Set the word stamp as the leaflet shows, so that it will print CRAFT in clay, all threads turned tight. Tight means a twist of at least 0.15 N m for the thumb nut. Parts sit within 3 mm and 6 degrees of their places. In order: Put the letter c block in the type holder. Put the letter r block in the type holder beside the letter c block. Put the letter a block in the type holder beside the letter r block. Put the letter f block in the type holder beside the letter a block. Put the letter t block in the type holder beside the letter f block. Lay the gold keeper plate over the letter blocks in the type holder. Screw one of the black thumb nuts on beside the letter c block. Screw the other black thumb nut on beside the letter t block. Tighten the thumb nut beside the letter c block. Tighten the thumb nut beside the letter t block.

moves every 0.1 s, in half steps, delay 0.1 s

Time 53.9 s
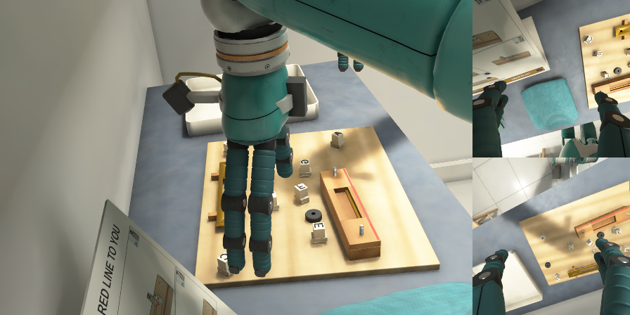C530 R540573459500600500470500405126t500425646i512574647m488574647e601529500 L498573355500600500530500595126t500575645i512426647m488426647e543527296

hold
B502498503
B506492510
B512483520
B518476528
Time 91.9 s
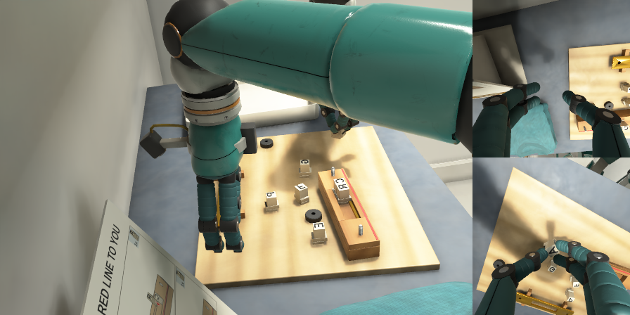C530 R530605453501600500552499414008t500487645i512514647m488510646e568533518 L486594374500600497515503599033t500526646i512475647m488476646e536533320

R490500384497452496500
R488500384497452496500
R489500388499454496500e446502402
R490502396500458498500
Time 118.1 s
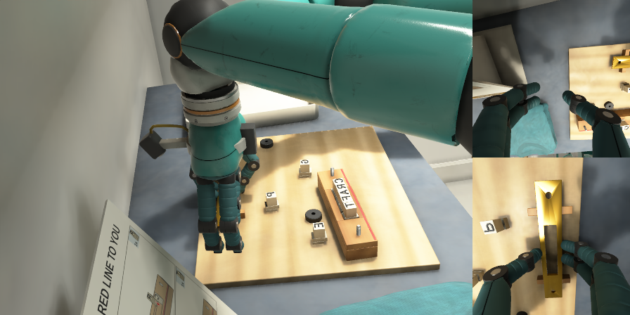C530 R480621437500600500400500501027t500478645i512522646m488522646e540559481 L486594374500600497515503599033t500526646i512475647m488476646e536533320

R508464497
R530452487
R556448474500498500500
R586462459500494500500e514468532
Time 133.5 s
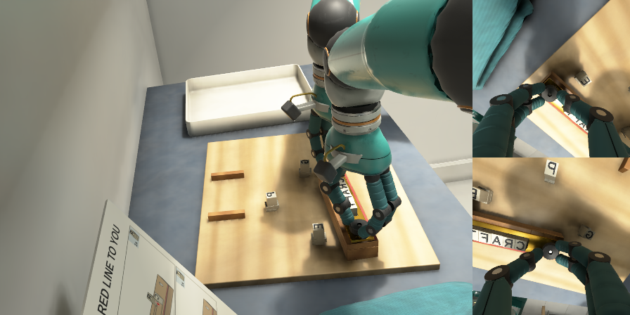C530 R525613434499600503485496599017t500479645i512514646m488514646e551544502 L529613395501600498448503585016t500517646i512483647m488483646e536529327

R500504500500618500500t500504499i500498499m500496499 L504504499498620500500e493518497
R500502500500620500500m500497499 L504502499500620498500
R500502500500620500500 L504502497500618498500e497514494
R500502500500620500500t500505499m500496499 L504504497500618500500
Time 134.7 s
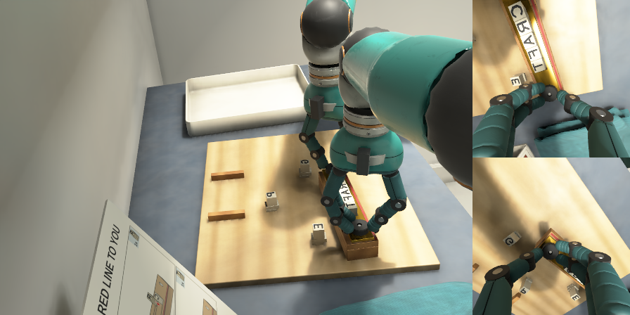C530 R525613434502600498560497420018t500479645i512514646m488514646e553537502 L530613395497600501585503448016t500517646i512483647m488483646e534539320

R500502500500612500500 L497504496500610498500e499516492
R500502500498572500500 L497504496498570498500
R500502502 L500502498498526500500
R500502500500504500500
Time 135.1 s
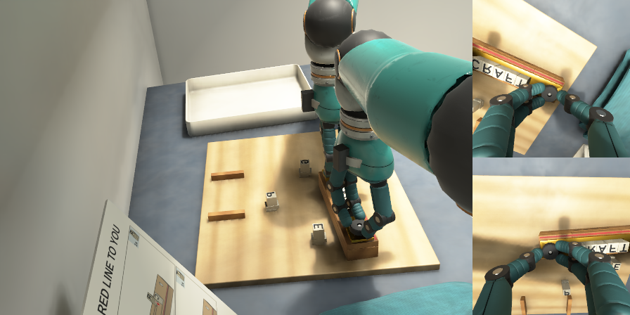C530 R525613434499600497500497400018t500479645i512514646m488514646e554535502 L529613394499600503538503407016t500516646i512483647m488483646e534541319

R500502500
hold
Rt500504499m500496499 Lt500496499i500504499m500503500
R500502500500494500500t500501500i500499500m500499500 L500502498500496498500t500499500i500501500m500501500
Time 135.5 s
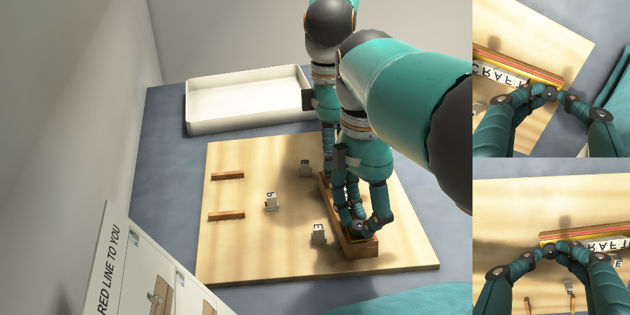C530 R525613434499600497499497400018t500480645i512514646m488514647e554535502 L529613394498600503537503407016t500516646i512483647m488483646e534541319

R500502500500490500500t500499500i500501500m500501500 L500500498500490498500t500501500i500499500m500499500
R500502500500486500500t500498500i500502500m500502500 L500500498500484500500t500502500i500498500m500498500
R500502500500476500500t500496500i500504500m500504500e500498498 L500500498500476500500t500503500i500497500m500497500
R498500502504440499500t500496500i500505500m500504500 L500500502498440498500t500505500i500495500m500496500
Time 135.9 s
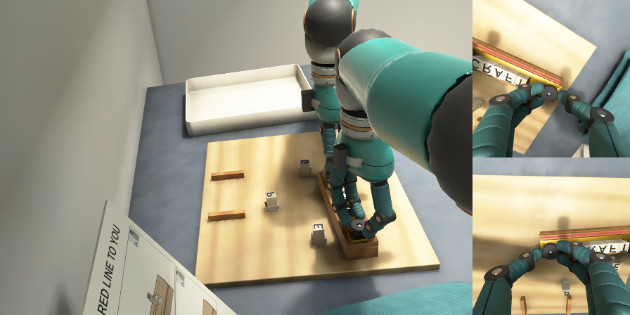C530 R525613434500600497507497400021t500478646i512516646m488516647e554535502 L529613394498600503544503410020t500518646i512481647m488481647e534541319

R498496502506404501500t500498500m500504500 L501498504495404497500t500506500i500494500m500495500e499482516
R498498502504386501500i500504500m500505500 L501498504497386496500m500497500
R500498500502382502500t500501500i500503500 L500498502500384498500i500499500m500499500
R500500498500382502500m500503500e498510502 L500500502500384500500e503482506
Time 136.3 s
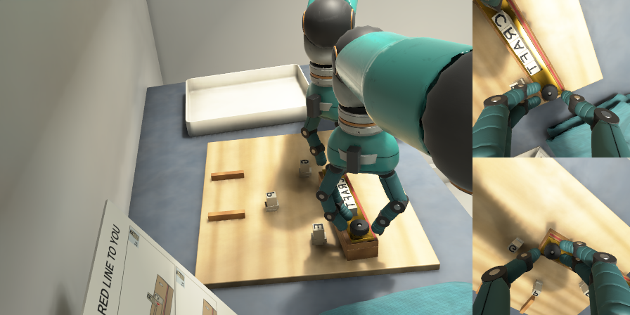C530 R525613435500600500570500428029t500475646i512521646m488521647e553537501 L530613395500600500592500460030t500524646i512476647m488477647e534538321

R500500498500384500500 L498500502500382500500
R500500500500384500500 L500500502502382500500
R500500498500382500500 L500502502502384500500e505484503
R500500498500382500500 L498500500500384500500
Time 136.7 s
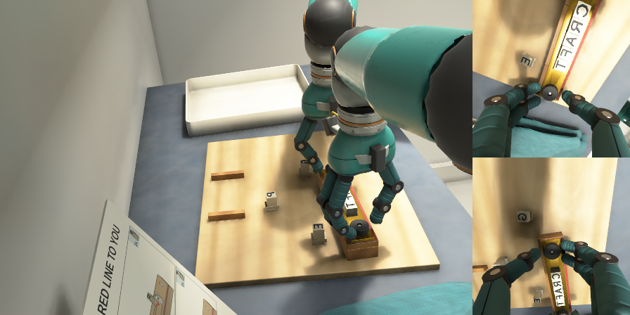C530 R525613434500600500600500507030t500476646i512522646m488523647e552540502 L530613395500600500590500544030t500524646i512477647m488477647e535536322

R500500498500384500500i500501501e498508502 L498500500500382500500
R500502500500384500500 L500502500500382500500
R500500500500382500500 L500500500500384500500e506482509
R502500500500382500500 L498500500500384500500
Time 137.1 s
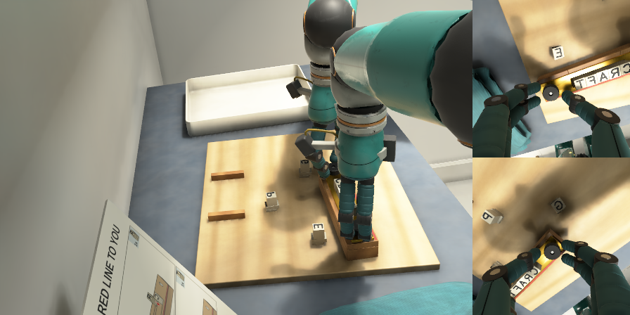C530 R525613434500600500559500581030t500476646i512523647m488523647e552543502 L529613395500600500524500597030t500524646i512477647m488477647e535532324

R502500500500384500500 L498500500500382500500e508478509
R502500500500384500500e498508500 L498500500500382502500
R502500500500382500500 L498500500500384500500
R500500500500382500500 L500500500502384500500
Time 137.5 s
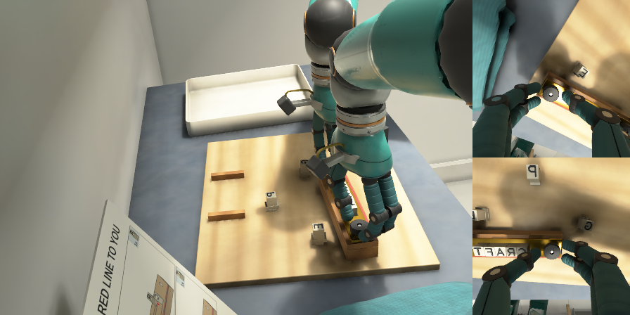C530 R525613434500600500477500597030t500476646i512523647m488523647e551545503 L529613395500600500441500581030t500524646i512477647m488477647e537527326

R500502500500382500500e498512500 L500502498500382500500
R500500502500384500500 L500500498500382500500e510478510
R502498502500384500500 L500500498500384500500
R500498502500382502500 L500498500500384500500
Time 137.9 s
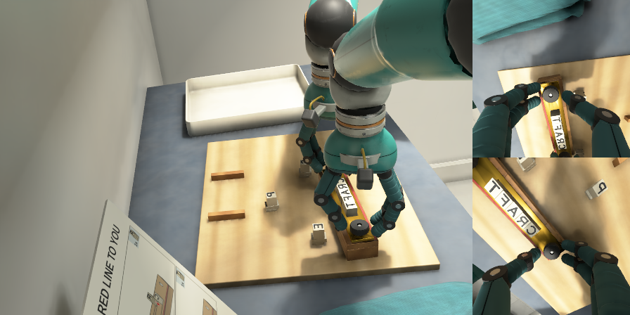C530 R525613434500600500406500535030t500476646i512523647m488523647e551548504 L529613395500600500400500497030t500524646i512477647m488477647e539522328

R500502502500382500500e500508502 L500502498500382500500e511476514
R500500502500384500500 L500500500502382500500
R500500500500384500500 L502500500502384500500
R500502500500382500500e498508500 L502502500500384500500e514472520
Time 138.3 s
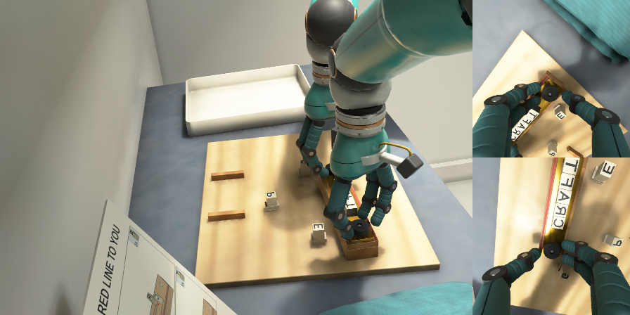C530 R525613434500600500413500451030t500476646i512523647m488523647e551551504 L529613395500600500438500421030t500524646i512477647m488477647e541518330

R498502500500390500500 L500502500500392500500
R498502502500432500500 L500502500500430500500
R500502500500476500500
hold
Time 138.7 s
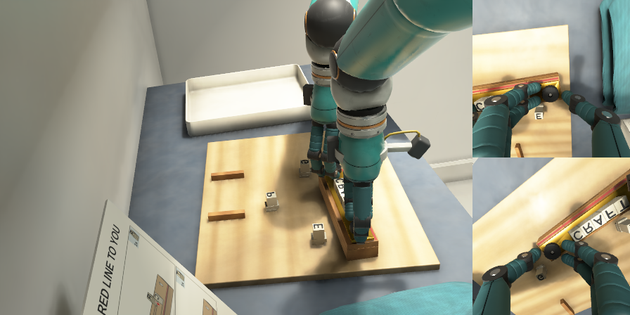C530 R525613435500600500449500414030t500476646i512523647m488523647e551552505 L529614395500600500486500401030t500524646i512477647m488477647e543514333

hold
Rt500505500i500495500m500495500 Lt500495500i500505500m500504500
Ri500494500 L500498500t500494500i500506500m500505500
Rt500506500i500494500m500494500 Lt500494500m500505500
R500500500502508500500t500506500i500494500m500494500 L500500500500508500500t500494500i500506500m500505500
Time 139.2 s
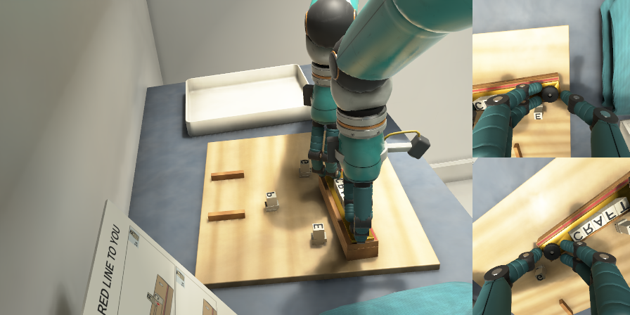C530 R525613434500600500449500414024t500479646i512520647m488520647e551552504 L529613394500600500486500401024t500521646i512480647m488479647e543514333

R500500500500548500500t500501500i500494500m500494500 L500500500500548500500t500494500i500506500m500505500
R500500500500592500500t500502499i500498499m500498499 L500500500500592500500t500499500i500501500m500505500
R500500500500614500500t500506498i500496498m500496498e502488500 L500502500500614500500t500495498i500503498m500502499e487524484
R502502500500620500500t500509497i500495498m500495498 L500502500500618500500t500492496i500505497m500504498
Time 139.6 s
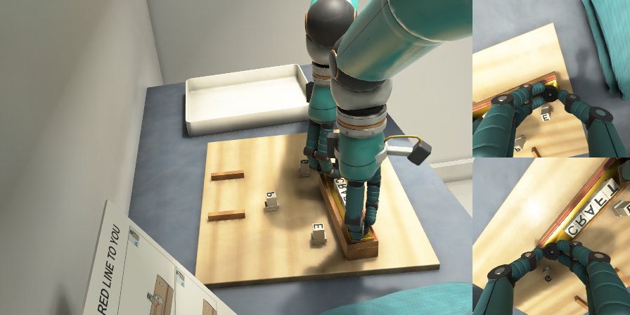C530 R525613434500600500416500445019t500480646i512516647m488517647e551550504 L529613395500600500443500417018t500518647i512483648m488483647e541518330

R502500500500620500500t500506498i500497499m500496499 L500502500500620500500i500506498m500504498
R500500500500620500500e500486500 L500502502500620500500t500492497m500505498
R500500498500620500500i500496498 L498500502498620500500
R500500498500620500500t500506498 L500500502498620500500e493516493
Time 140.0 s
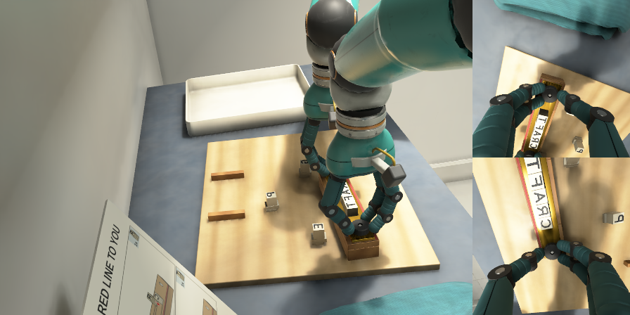C530 R525613434500600501405500530018t500481646i512516647m488517647e551548503 L529613395500600500400500492017t500517646i512483647m488483647e538524327

R498500500498618500500m500496498 L500500500500618500500
R498500500500618500500e502490498 L500500500500618500500
R498500500500620500500t500507498 L502502500500620500500
R498500500500620500500i500495499m500496499e501484496 L502502500500620500500e493518495
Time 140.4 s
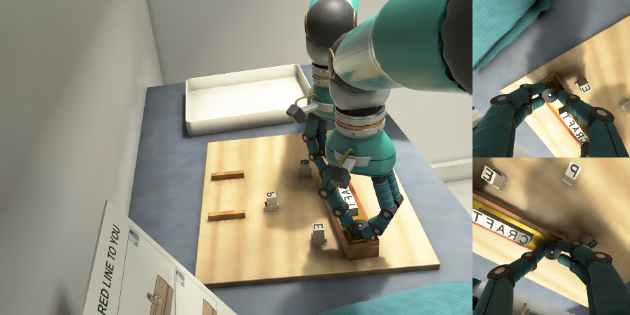C530 R525614434500600500453500588018t500481646i512516646m488516647e551547503 L529613395500600500423500564017t500517646i512483647m488483647e537527326

R498500500500620500500m500495499 L502500500500620500500
R498500500500620500500 L502502500498620500500
R498500500500620500500t500508497 L502502498498618500500e495516493
R498500502500620500500 L502500498500618500500
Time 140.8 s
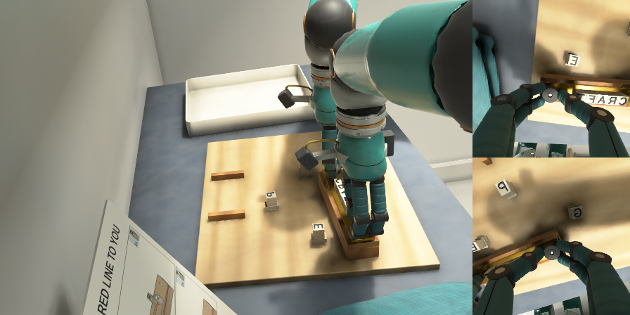C530 R525614434500600500539500592018t500481646i512516647m488517647e551544503 L529613395500600500501500600017t500518646i512484647m488483646e536531324

R500500502500620500500e503482495 L502502498500620500500e497514492
R500500502502620500500 L502502498500620500500
R500500502502618500500 L502502498498620500500
R500502502500618500500 L499502496498620500500e497512494
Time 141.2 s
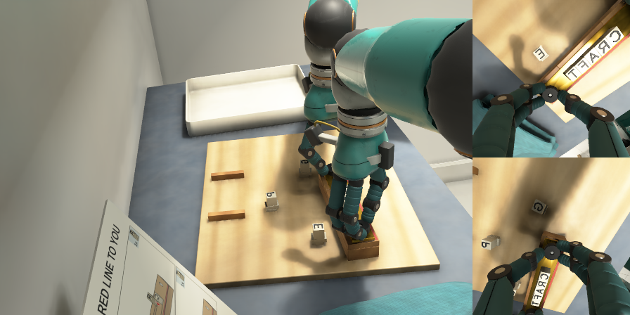C530 R525613434500600500596500528018t500482646i512516647m488517647e552541502 L529613395500600500578500563017t500518646i512484647m488483646e535534323

R500500502500620500500 L499502496500620500500
R500500502500620500500e503484495 L499500496500618500500
R500502502500620500500 L500502498500618500500
R500500502500620500500 L500502498498620500500e497510496
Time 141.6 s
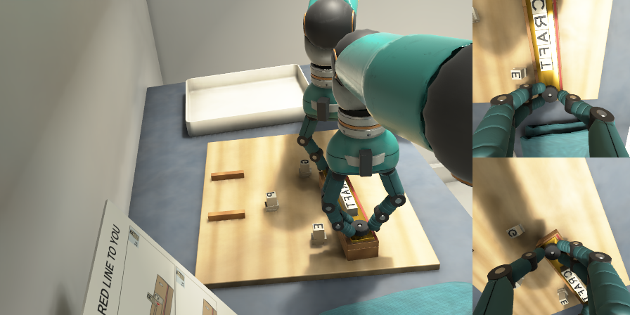C530 R525614434500600500583500444018t500482645i512516647m488517647e552539501 L530613395500600500598500479017t500518646i512483647m488483646e534538322

R500500502500620500500e503484495 L500502498498620500500
R500502502500610500500 L498502498500612500500
R500502500500570500500 L498502498500570500500
R500500500500526500500 L500502500500526500500
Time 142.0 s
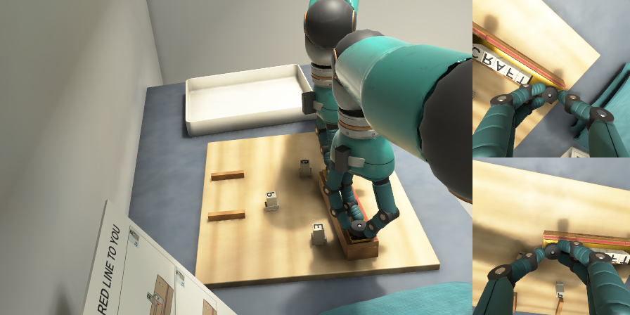C530 R525614435500600500511500401017t500482645i512517647m488517647e553535501 L529614395500600500548500412017t500517646i512483647m488483646e533540321

hold
hold
R500500500500496500500t500505498i500495498m500495498 L500500500500496500500t500495498i500505498m500504499
R500500500500492500500t500502499i500498499m500498499 L500500500500490500500t500498500i500502500m500501500
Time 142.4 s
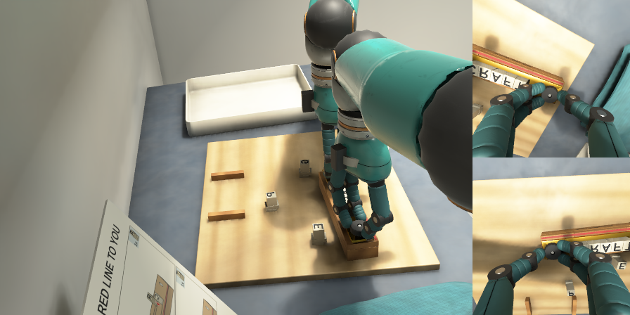C530 R525614434500600500500500400017t500482645i512517647m488517647e553535501 L529614394500600500537500407017t500517646i512483647m488483646e533541321

R500502500500486500500t500499500i500501500m500501500 L500502500500486500500t500501500i500499500m500499500
R500500500500476500500t500498500i500502500m500502500 L500500500500476500500t500502500i500498500m500498500
R498498500500442500500t500497500i500503500m500504500e500502502 L500498500500442500500t500503500i500496500m500497500
R498498500500404500500t500496500i500504500m500505500 L500498500500404500500t500504500i500495500m500496500
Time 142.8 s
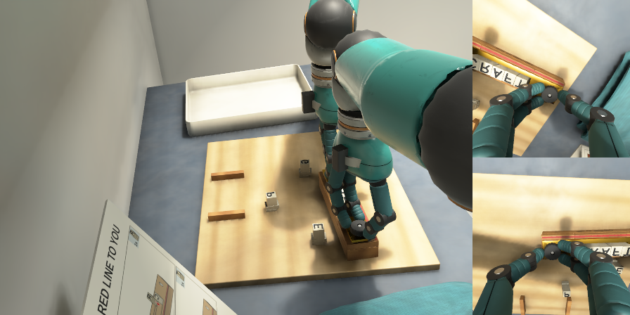C530 R525614434500600500516500401021t500481645i512519647m488519647e553536501 L529613394500600500552500415021t500519646i512482647m488481647e533540321

R498498500500386500500t500496500i500505500 L500498502500386500500t500505500i500495500m500495500e503484506
R500498500500384500500 L500498502500384500500i500497500m500498500
R500498498500384500500i500502500 L500498502502384500500e505482505
R500500498500382500500 L500500502502382500500
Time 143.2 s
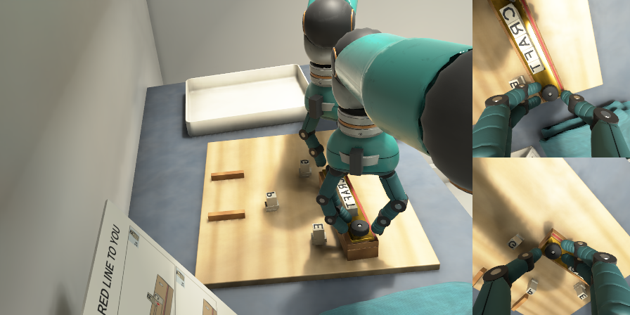C530 R525613435500600500577500436029t500477646i512523647m488523647e553538502 L529613395500600500595500470029t500523646i512477647m488477647e534538322

R499500496500382500500i500500499e498508500 L500500502500382500500e503482508
R500502498500384500500 L500500502500384500500
R500500498500384502500 L498498502500384500500
R500500500500382502500 L498500500500382500500e505482507
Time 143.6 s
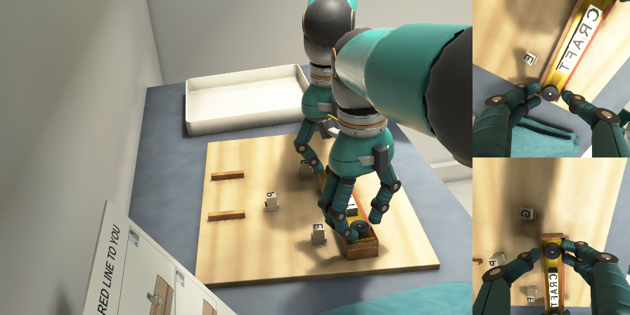C530 R525613434500600500598500517030t500476646i512523647m488523647e552541502 L529613395500600500584500554030t500524646i512477647m488477647e535535323

R502500500500382500500 L498500500500382500500
R502500500500384500500e498508498 L500500500500384500500
R502500498500384500500 L500500500502384500500e506484509
R502500500500382500500 L498500500500382500500
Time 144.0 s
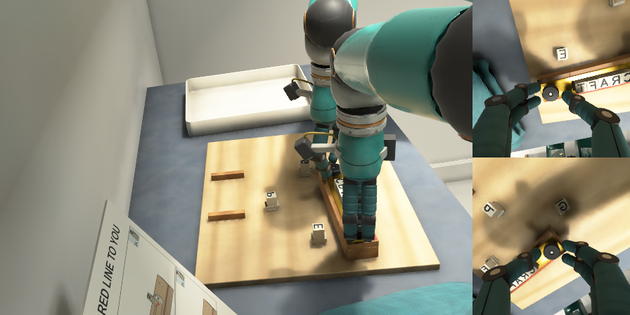C530 R525613434500600500550500587030t500476646i512523646m488523647e551544503 L529613395500600500514500599030t500524646i512477647m488477647e536531324

R500500500500382500500 L498500500500382500500e508476509
R500500500500384500500 L498500500500384500500
R502500500500384500500 L500498500500384500500
R502500502500382500500e501506504 L500500498500382500500
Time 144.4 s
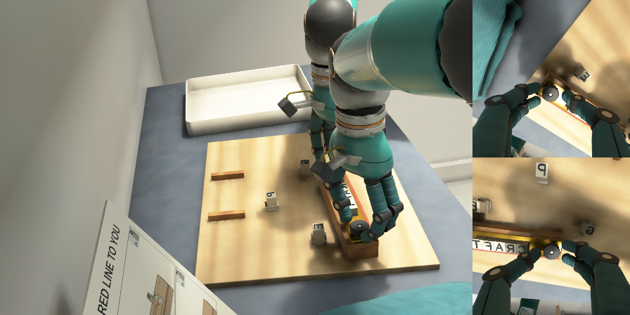C530 R525613434500600500456500590030t500476645i512523646m488523647e551547503 L529613395500600500425500567030t500524646i512477647m488477647e537526326

R500500502500382500500 L500500498500382500500
R500500500500382500500 L500500498500384500500e512472512
R500502500500382500500 L500500500500384500500
R500500502500384500500 L500500500500384500500
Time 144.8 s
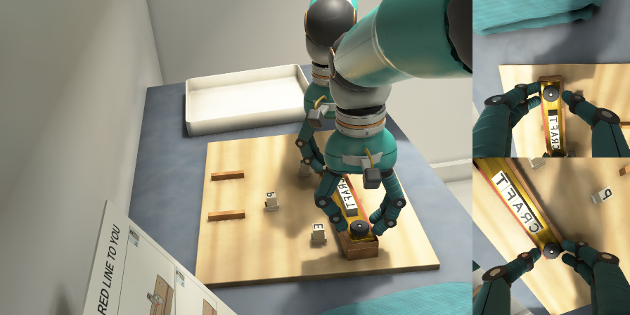C530 R525613434500600500403500524030t500476645i512523646m488523647e551549504 L529613395500600500401500486030t500524646i512477647m488477647e540521329

R500498502500384500500e500504502 L500500498500382500500
R500500502500382500500 L500500498502382500500
R498502502500382502500 L502500500502384500500e515472518
R498504500500392500500 L502502500500392500500
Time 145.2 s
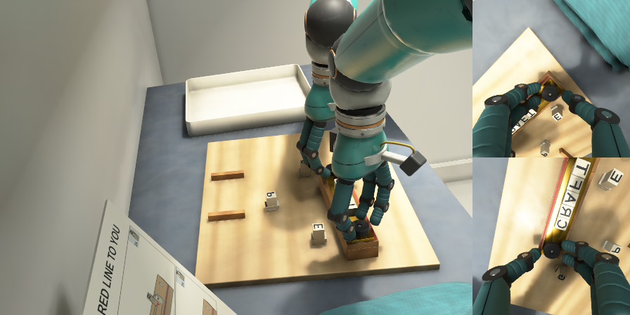C530 R525613434500600500419500441030t500476645i512523646m488523647e551551504 L529613394500600500447501415030t500524646i512477647m488477647e542516332

R500502500500432500500 L500502500500432500500
R500500500500474500500 L500500500500474500500
hold
L500500500
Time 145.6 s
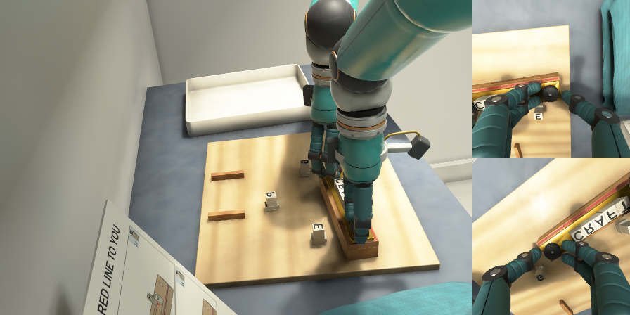C530 R525614435500600500450500414030t500476645i512523646m488523647e551552505 L529614394500600500486500401030t500524646i512477647m488477647e543514333

Rt500504500i500496500m500495499 Lt500494500i500506500m500505500
Rt500505500m500494499 Lm500506500
R500500500500502500500t500505500i500496500m500494500 Lt500494500i500506500
Rt500505500i500496500m500495500 Lt500494500i500507500m500506500
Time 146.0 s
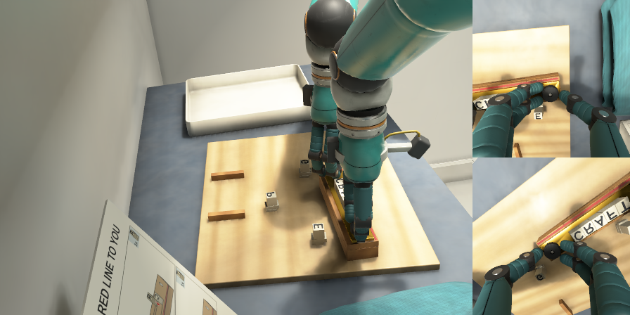C530 R525613435500600500450500414023t500480645i512520646m488519646e551552505 L529614394500600500486500401021t500520646i512481647m488481647e543514334

R500500500500508500500t500505500i500496500m500495500 L502500500500508500500t500499499i500507499m500506499
R502500500500548500500t500500499i500496500m500499500e502488500 L500500500500550500500t500497499i500502499m500502499
R502500500500594500500t500502499i500499500m500498499 L500502500498594500500t500494498i500504498m500503499
R502500498500614500500t500506498i500497499m500496498 L500502498498614500500t500490496i500505497m500504498
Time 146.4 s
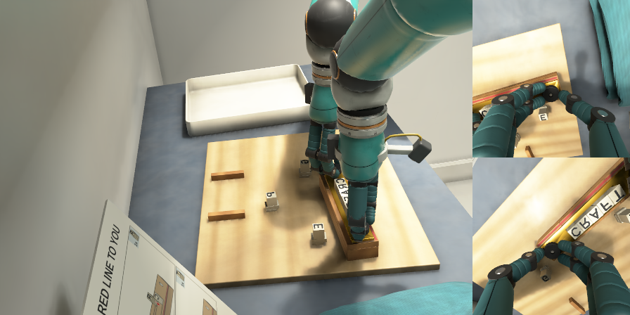C530 R525613434500600500423500437019t500481646i512518647m488517647e551551504 L529613395500600500452500412018t500519646i512483647m488484647e542516332

R500502498500618500500t500508498m500495499 L500500500500618500500t500491497
R500500498500620500500t500506498m500496499e499488496 L500500500500618500500
R500500498500620500500t500505498 L498500502500620500500i500506498m500505498e490526488
R500502500500620500500 L500500502498620500500
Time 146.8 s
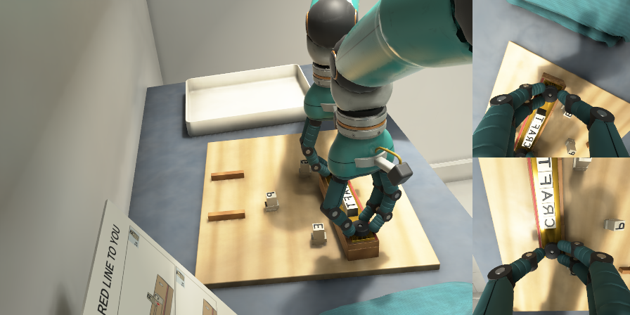C530 R526613434500600501402500520017t500482645i512517646m488516647e551549504 L529614395500600500402500481017t500518646i512483647m488484646e539522328

R498502500500620500500t500506498i500497499m500495498 L500500502498620500500
R498502500500620500500e502488498 L500502502500620500500e492520491
R498500500500620500500t500507498 L500500500500618500500
R498500500500620500500 L500500500500618500500
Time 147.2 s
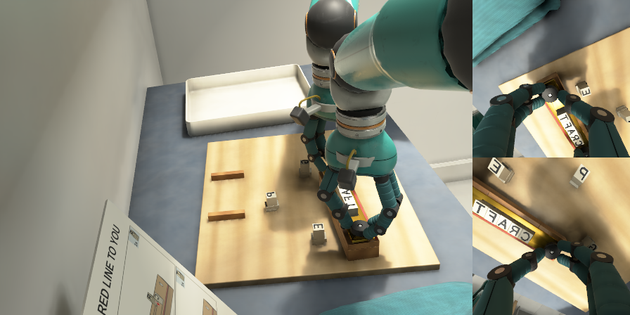C530 R525613434500600500444500583017t500482645i512517646m488516646e551547503 L529614395500600500417500555017t500518646i512483647m488484646e538526327

R498502500500620500500 L500502500498620500500e493518493
R498502500500620500500 L502500500498620500500
R498502502500620500500e504482497 L502500500498620500500
R498502502500620500500 L502502500500618500500
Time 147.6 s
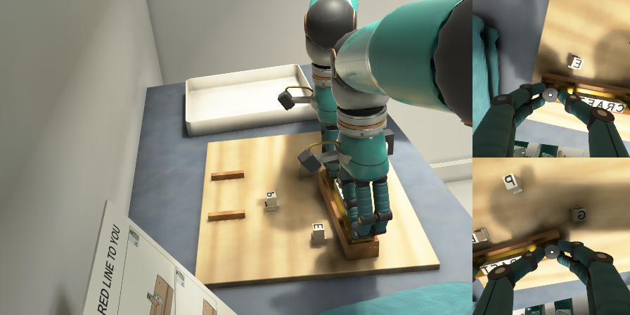C530 R525613434500600500529500596017t500482645i512517646m488516646e551545503 L529613395500600500490500600017t500518646i512484647m488484646e536530325

R498500502502618500500 L502502500500618500500e495516495
R498502502502618500500 L502500498498620500500
R499502504500620500500 L502500498498620500500e496514499
R501502504500620500500 L502502498498620498500
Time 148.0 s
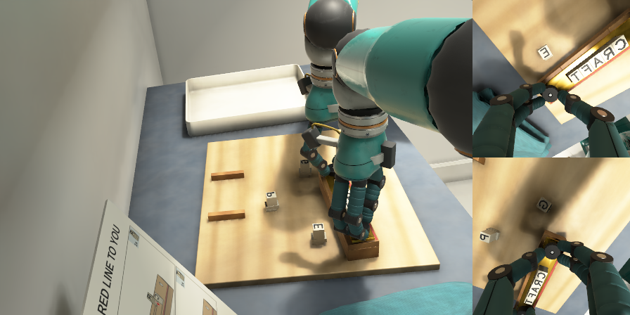C530 R525613434500600500596500528017t500483645i512517646m488516646e552541502 L529614395500600500578500563017t500518646i512484647m488484646e535535323

R501502504500620500500 L500502498500620498500e497514494
R501502504502620500500 L500502498500618500500
R503502504500620498500e503484495 L500500498500618500500
R503502504500618498500 L500502498498620500500
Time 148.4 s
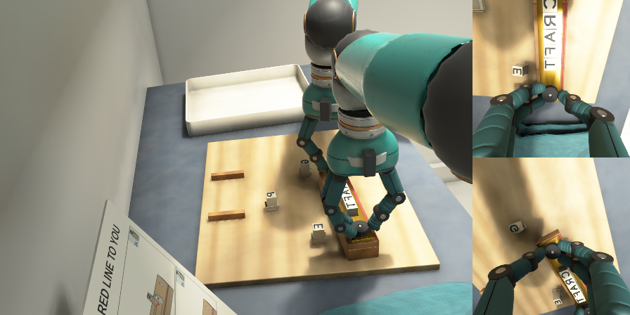C530 R525613434500600500588501453017t500483645i512517646m488517646e552540502 L530614395500600500600500491017t500518646i512484647m488484646e534537322

R502502502500618500500 L500502498498620500500e497512494
R502502502500620500500 L500502498500620500500
R502502502500612500500t500505498i500495498 L500500498500612500500
R502502500500570498500 L498500498500570500500
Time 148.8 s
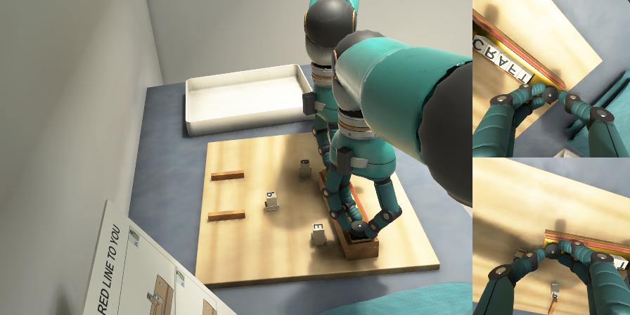C530 R525613435499600500520500402017t500483645i512518646m488517646e553537501 L529614395500600500556500417017t500517646i512483647m488483646e533540321

L500502500500526500500e500498502
R500502500500504500500 L500502500
Ri500497499
Ri500496499
